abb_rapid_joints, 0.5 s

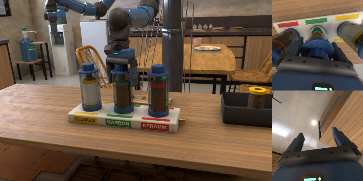R joints -7 35 79 0 -114 7, 621 -150 294, 0 0 -100, 0 100 0, 94. L joints 46 33 58 0 -92 168, 460 610 159, 0 0 -100, 57 -82 0, 90. Torso joints 830. Base. Camera 732 1419 409, -35 -88 -32, -92 39 -4
T_ROB_R: MoveAbsJ [-7.0,35.3,79.1,0.0,-114.4,7.0], vmax, fine, tool0;
T_ROB_R: g_MoveTo 94.0;
T_ROB_L: MoveAbsJ [46.1,33.1,58.4,-0.1,-91.5,168.3], vmax, fine, tool0;
T_ROB_L: g_MoveTo 90.3;
Set_torso [830.5];
Set_base [0.0,0.0,0.0];

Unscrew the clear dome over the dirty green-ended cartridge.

T_ROB_L: MoveAbsJ [46.0,33.1,58.4,-0.1,-91.5,128.5], vmax, fine, tool0;
